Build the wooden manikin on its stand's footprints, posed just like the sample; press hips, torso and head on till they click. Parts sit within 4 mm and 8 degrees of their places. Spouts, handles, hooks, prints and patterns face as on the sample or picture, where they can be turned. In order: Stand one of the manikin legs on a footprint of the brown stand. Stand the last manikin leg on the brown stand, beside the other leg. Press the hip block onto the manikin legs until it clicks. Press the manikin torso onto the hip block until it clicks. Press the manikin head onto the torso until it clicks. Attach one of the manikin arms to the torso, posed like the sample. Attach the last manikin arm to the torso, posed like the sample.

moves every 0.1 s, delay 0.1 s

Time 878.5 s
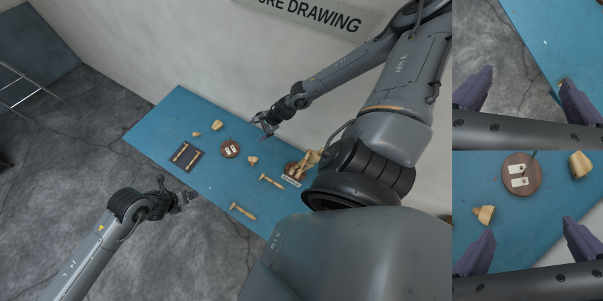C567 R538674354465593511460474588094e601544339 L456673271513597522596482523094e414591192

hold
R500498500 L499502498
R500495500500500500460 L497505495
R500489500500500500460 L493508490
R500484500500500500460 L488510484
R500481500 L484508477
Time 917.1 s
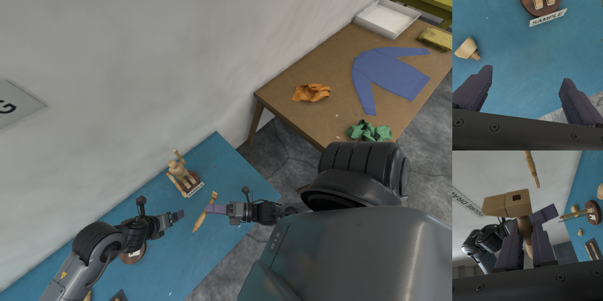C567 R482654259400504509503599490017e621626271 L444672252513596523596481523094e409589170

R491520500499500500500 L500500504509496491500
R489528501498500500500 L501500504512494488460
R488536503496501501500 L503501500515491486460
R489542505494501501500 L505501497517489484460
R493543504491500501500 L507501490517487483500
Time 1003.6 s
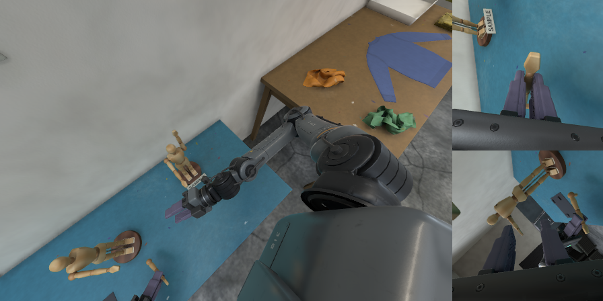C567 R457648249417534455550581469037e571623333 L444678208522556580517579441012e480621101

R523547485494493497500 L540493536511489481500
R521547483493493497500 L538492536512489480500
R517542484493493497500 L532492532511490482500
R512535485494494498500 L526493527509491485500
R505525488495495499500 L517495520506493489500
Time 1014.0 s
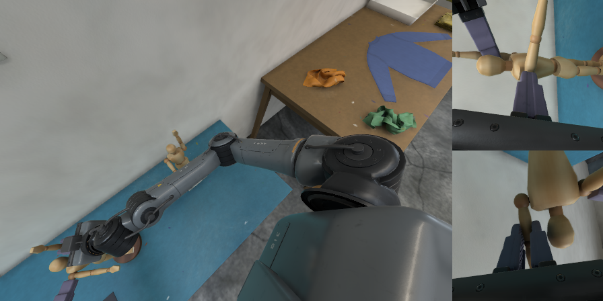C567 R387628232410542485514496401014e500618303 L392637210484534593505594466000e465620105

hold
R503499486495496500500
R503499486
hold
hold
R502499493498498500500e500499500 L501500503e499498499
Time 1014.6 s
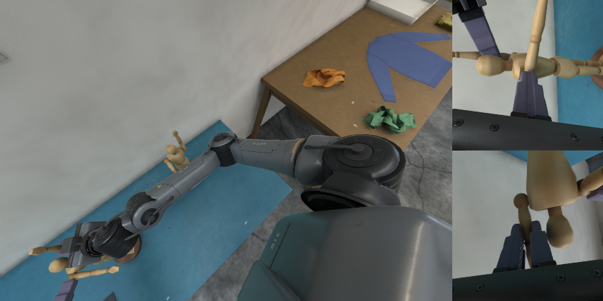C567 R387628231410542486514497401014e499618303 L392637210484535593505594466000e465620104

R501500499499500500510e499497502 L501500500500500500500
R500500501499500500500 L500501500
hold
hold
L500499499
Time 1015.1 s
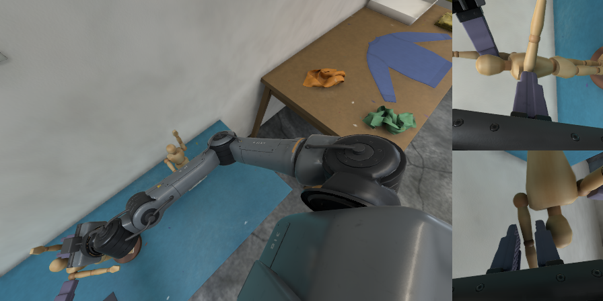C567 R387628232410542486514497401024e499618304 L392637210484535592505594466000e465619104

R503499501 L501499496
R506497501 L501499493
R512494502501500500500 L498498487501499501500
R517490504502500500500 L493496480502497501500
R521483507506500502500 L486493474504496502500
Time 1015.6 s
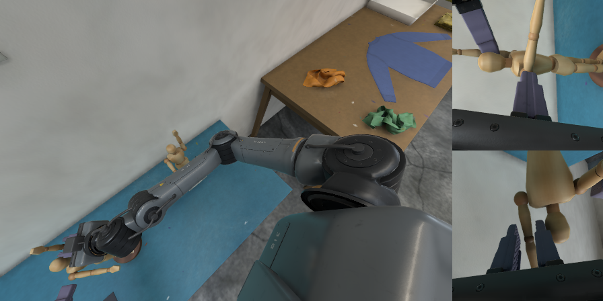C567 R391625232410541486514497401024e501618306 L392636205483533593505594467000e469619102

R522477510511499504500 L479490469505494503540
R520468514516498505500 L473485467506493503540
R518461518520498507500 L470481465506492504540
R513456521523498508500e496472522 L468478465506492505540
R508453522525498508540e494471518 L470477466507492504540
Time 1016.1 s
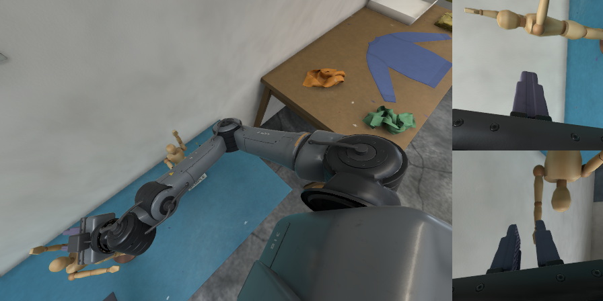C567 R402611239407536493516522404024e503612315 L380629189471524593503597476004e472619101

R503450521525498508540e493472513 L473477469507492504540
R499450519524499508540e493473511 L477481474506492504540
R495449516524498508540e491469509 L484487482505494503540
R492450513525498508540e490463507 L490491488504496502532
R491455509523498508540e492461507 L495495495
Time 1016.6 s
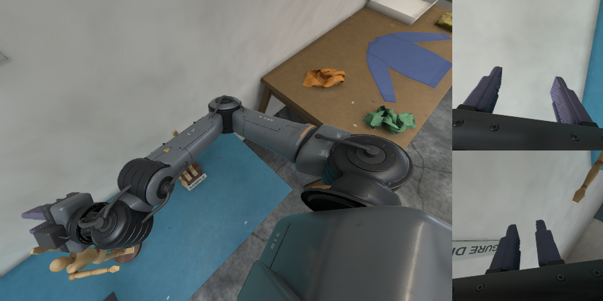C567 R402581250402520504512569429040e498591324 L366618173457510590498599488084e472620102

R491463504518499507540e494463505
R493474501513499505533e496471504 L500500500
R495484499509499503500e498480500
R498493500e499490499
R500498499e499497500
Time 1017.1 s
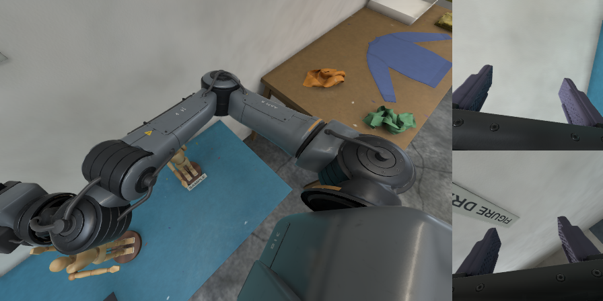C567 R399566252401509506505587451088e496578325 L365617172456509589497599489094e472620102

Re500499499
R500500500500500500500
hold
hold
hold
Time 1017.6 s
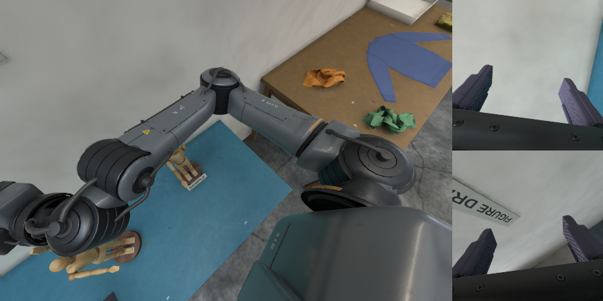C567 R399565252401509506505587451094e495577325 L365617172456509589497599489094e472620102

hold
hold
hold
hold
hold
